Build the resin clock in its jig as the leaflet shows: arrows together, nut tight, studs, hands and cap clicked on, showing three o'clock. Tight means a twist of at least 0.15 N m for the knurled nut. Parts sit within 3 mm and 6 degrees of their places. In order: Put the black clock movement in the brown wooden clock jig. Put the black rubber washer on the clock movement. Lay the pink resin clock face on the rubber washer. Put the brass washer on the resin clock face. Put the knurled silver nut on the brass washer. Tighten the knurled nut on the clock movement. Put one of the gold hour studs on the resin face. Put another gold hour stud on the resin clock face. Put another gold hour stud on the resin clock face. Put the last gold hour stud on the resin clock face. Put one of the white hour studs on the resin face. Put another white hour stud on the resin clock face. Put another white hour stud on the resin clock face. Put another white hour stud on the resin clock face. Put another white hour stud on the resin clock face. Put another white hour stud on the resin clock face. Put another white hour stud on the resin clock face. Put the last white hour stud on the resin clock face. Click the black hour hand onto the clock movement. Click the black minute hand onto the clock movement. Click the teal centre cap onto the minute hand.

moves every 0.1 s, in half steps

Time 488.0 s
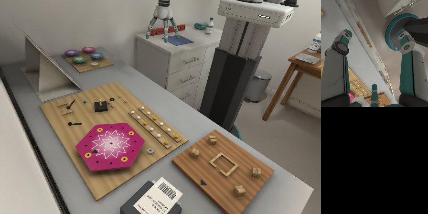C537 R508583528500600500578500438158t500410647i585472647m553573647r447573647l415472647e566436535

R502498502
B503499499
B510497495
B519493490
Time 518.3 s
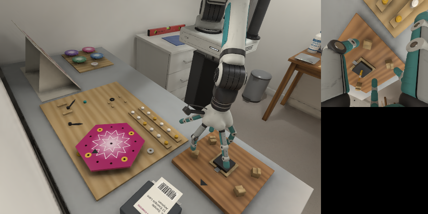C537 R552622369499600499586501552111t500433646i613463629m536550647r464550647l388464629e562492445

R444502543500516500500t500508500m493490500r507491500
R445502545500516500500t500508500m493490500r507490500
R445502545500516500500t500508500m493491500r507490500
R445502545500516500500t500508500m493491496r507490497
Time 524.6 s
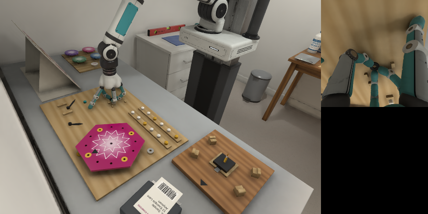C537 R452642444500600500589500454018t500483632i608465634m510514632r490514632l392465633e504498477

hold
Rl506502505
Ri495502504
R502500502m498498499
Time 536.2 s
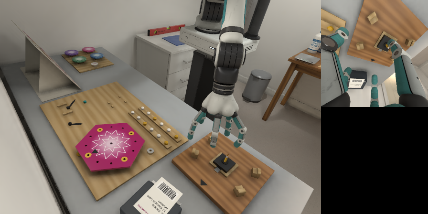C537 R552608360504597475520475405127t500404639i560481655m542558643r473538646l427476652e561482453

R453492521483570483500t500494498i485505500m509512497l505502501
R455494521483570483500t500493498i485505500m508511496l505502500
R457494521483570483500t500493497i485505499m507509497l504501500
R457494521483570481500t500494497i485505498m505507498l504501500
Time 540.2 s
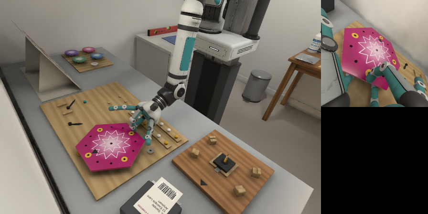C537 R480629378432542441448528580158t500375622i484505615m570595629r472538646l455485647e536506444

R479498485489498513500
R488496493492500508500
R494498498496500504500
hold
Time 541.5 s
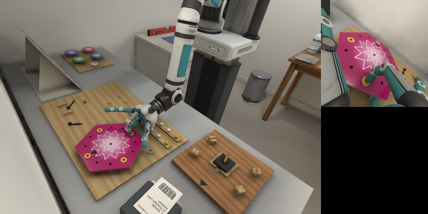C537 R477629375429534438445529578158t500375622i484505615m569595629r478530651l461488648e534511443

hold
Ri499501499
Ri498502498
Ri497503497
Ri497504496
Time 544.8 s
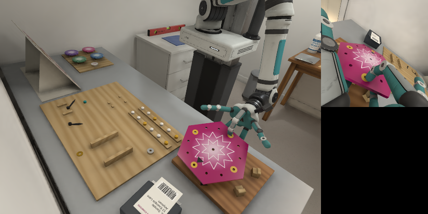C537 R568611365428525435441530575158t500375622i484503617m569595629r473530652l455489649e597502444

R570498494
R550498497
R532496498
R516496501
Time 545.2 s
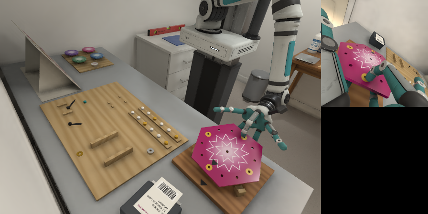C537 R578611364429525434441530575158t500375622i484503617m569595629r473530652l455489649e603504446

hold
hold
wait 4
R498496500
R498496500498500502500
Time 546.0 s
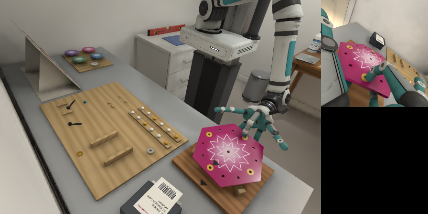C537 R578611363429524434441530575158t500375622i484503617m569595629r473530652l455489649e603504446

hold
hold
R500498506496498502500
R500500508492496502500
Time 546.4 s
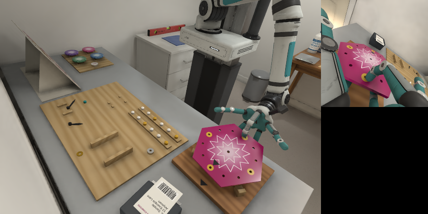C537 R578611364429523433440531574158t500375622i484503617m569595629r473530652l455489649e603504445

R501504512486494503500
R501504512480492505500
R501506514478492507500
R501506512482492505500
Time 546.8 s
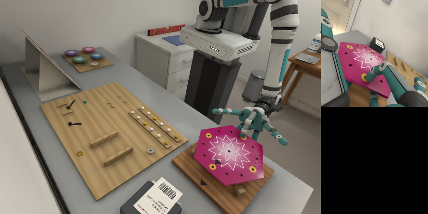C537 R578612366433512427435538566158t500375622i484503617m569595629r473530652l456490649e605509444

R498510508488496503500
R498514506494498502500
R500520502
R500522502
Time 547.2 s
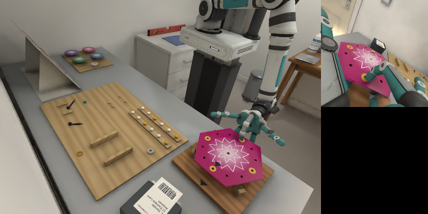C537 R578616366434509426434539564158t500375622i484503617m569595629r473530652l456490649e606513442

R498522502
R498520502
R498520502
R500520502500500498500
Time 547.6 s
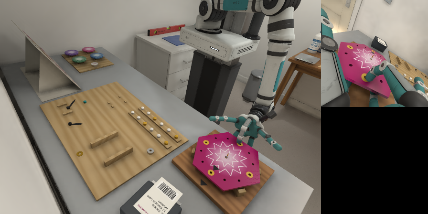C537 R578622366434509426434539564158t500375622i484503617m569595629r473530652l456490649e606518441

R498514502504500494500
R498506500508500492500
R496502500508500492500i499503498
R498500500506500494500i500504497
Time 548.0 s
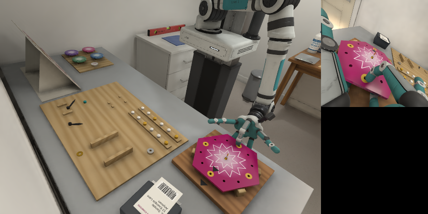C537 R578624366434516426436540566158t500375622i484504616m569595629r475530652l457490649e605517441

Ri500505496
Ri499505495
Ri498504494r506495498l504498500
Ri496502494
Ri502501505r497504500l497499500
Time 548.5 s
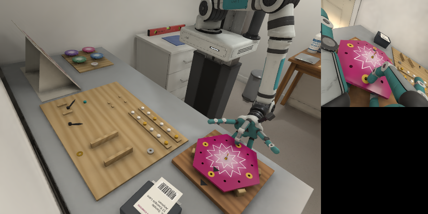C537 R578624366435518426437540566158t500375622i485508615m569595629r476530652l458490649e605516441

Ri508498510r495508500l496499500
Ri509498511r494510500l495498499
Ri509497511r495509500
Ri503498506r500500501l502498499
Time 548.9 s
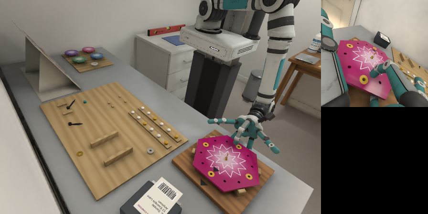C537 R578624366434517426436540566158t500375622i493506626m569595629r470539652l451489649e605516441

Ri501499504r503496500l507498500
R500498502500500498500i500500503r505492500l511498500
Ri501500503r503495500l511498500
R498498502i502500504r501498500l510499500
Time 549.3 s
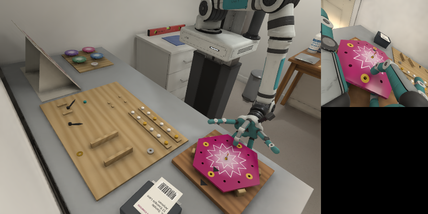C537 R578624366435518427437540566158t500375622i495505631m569595629r473534652l458488649e605516441

R498498502500500500500i502499504l507501500
Ri502499504l503503500
Ri502499503l498505500
Rl494505499
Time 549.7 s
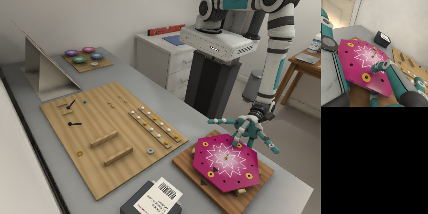C537 R578624366435518426437540566158t500375622i497504636m569595629r473534652l459490649e605516441

Ri501500501l491504498
Rl494501498
Rl497496498
R500500500504502500500r502499499l502496500
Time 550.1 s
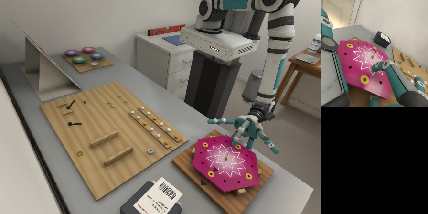C537 R578624366435518427437540566158t500375622i498504637m569595629r472534652l451492647e605516441

R500502498508502498500r503499499l504497501
R500504496516504495500r504499499
R498506496520508495500l505499502
R498508494522508497500r504499500l507499502
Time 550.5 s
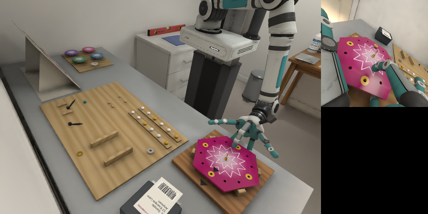C537 R577626365433527431440535572158t500375622i498504637m569595629r474534651l455489649e604514442

R500508498518506497500l503500501
R508504506512504495500r501499501l499502500
R517500517508502496500r498499501l494504499
R528500528506500498500r495500501l490506498
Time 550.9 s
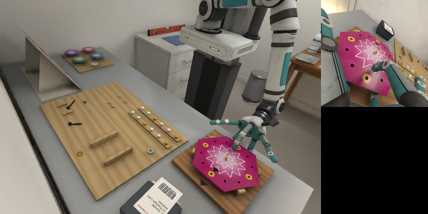C537 R579627366431535436443529577158t500375622i498504637m569595629r475533652l461489649e605511443

R534500536r494500501l490507498
R536498538r498501500l487507499
R536494538r501501499l484504501
R532488534502500498500l484501501
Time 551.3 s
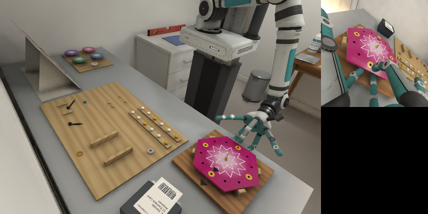C537 R587626373432536437444529577158t500375622i498504637m569595629r472533652l458495647e610509447

R526478529504500496500l486496502
R515462517510500491500l494491502
R504450508515500485500i500499500r500501499l504491501
R498440502517500481500i500498501r498504498l509495499
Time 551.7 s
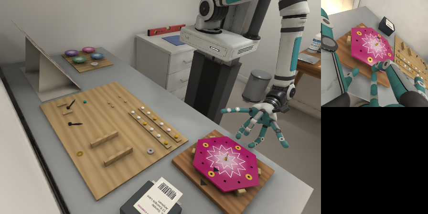C537 R591620377435545439445528579158t500375622i498504637m569595629r473534651l447487649e609499452

R496440500519500481500r498506498l507498498
R498454500515502485500i500498501r498505498l504500498
R500470500509502489500r499503498l502500498
R500486500r500500498
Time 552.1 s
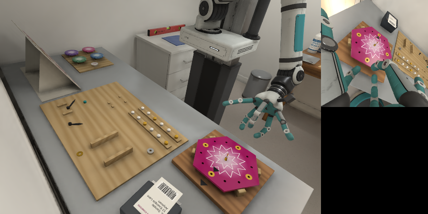C537 R591610377440558445449525582158t500375622i498502638m569595629r471539649l454486647e603486457

R498494500r501499498
hold
hold
Ri500499501m499499501
Rt500517516i503499504m493491508r502498502l504502502
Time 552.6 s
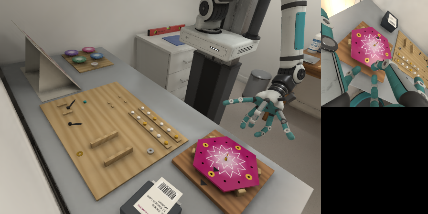C537 R591610376440558445449525582158t500375623i498501638m569595630r472538647l455486646e602486458

Rt500552532i511498510m476467523r506494505l508505506
Rt500585532i517498512m461447526r509492508l513509508
Rt500606508i523496513m457442518r513486506l518511505
Rt500601477i517497508m465453506r511488503l512508503
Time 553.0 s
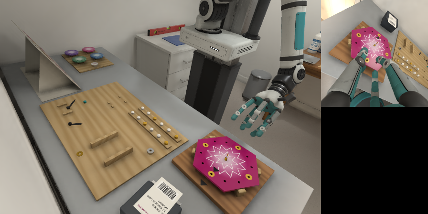C537 R591610376440558445449525582055t500478655i519497653m529541657r481529656l468495655e602486458

hold
Rt500524486m493491499r502498500l504502500
Ri499500497m497495496r502497497l506501497
Rt500493505i496499486m495493486r503494486l508499485
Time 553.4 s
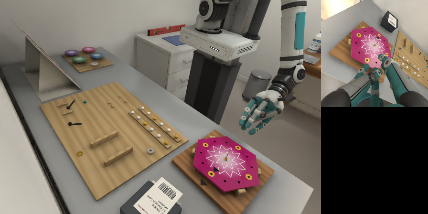C537 R591610376440558445449525582031t500519635i522497653m515521654r488522654l476498654e602486458

Rt500484510i498497467m498496466r501495467l505496467
Ri502496460m502502461r496502459l496494460
Ri508495472m503505467r496505467l491494470
Rt500493504i508496485m501503483r499503483l492496485
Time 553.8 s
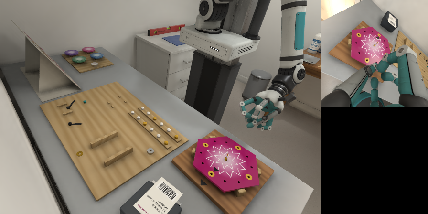C537 R591610376440558445449525582019t500505644i522493612m514519612r486519611l477493612e602486458

Rt500494503m503504497r497504497
Rt500496502i503499497m502503498r498502498l498499498
R496498502
R480498501502498498500
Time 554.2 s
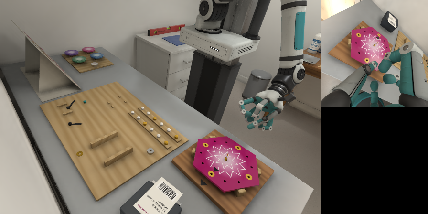C537 R590610376440559445449525582020t500500647i525492608m516522609r484522609l474492609e602486458

R460496498506498496500
R432494494508494494500
R411494491510492491500
R395494490511488487500
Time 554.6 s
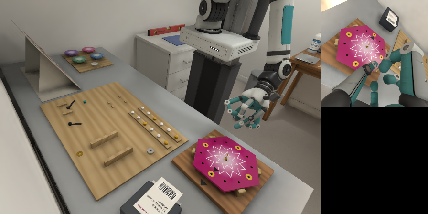C537 R575609375446565446446523581020t500500647i526492608m516522609r484522608l474492608e593482458

R389492488513484485500
R385492489515478483500
R385492489515476483500
R385492491513474483500
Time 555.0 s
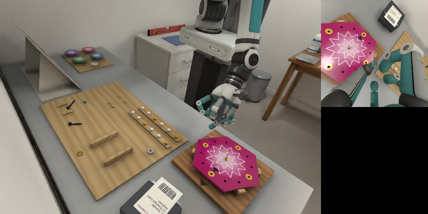C537 R551609372463576447436521574021t500500647i526492608m516522609r484522608l474492608e574475460

R387490490513470483500
R389490490513468485500
R393492490511466487500
R393494490512462491500
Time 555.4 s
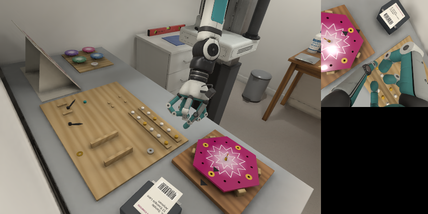C537 R528608369485584448422522559021t500500647i526492608m516522609r484522608l474492608e556474463

R389492490514460493500
R387492488516458495500
R387494490518456499500
R387492488518454505500
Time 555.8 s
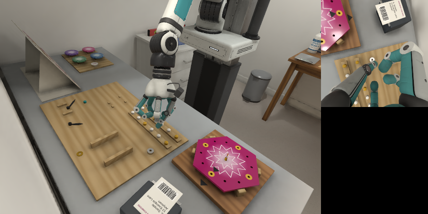C537 R504607367502590457408518533021t500500647i526492608m516522609r484522608l474492608e541480461

R387492488518454507500
R389492488519458509500
R389492488519462513500
R389492488519468517500
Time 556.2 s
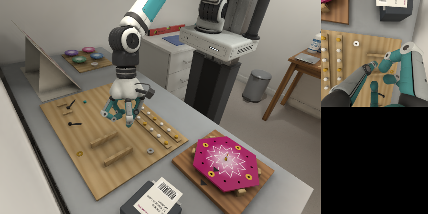C537 R480606364506596472400508506021t500500647i526492608m516522609r484522608l474492608e528493457

R391494488517472517500
R391492488511482517500
R391492488505490518500
R395492490499498516500
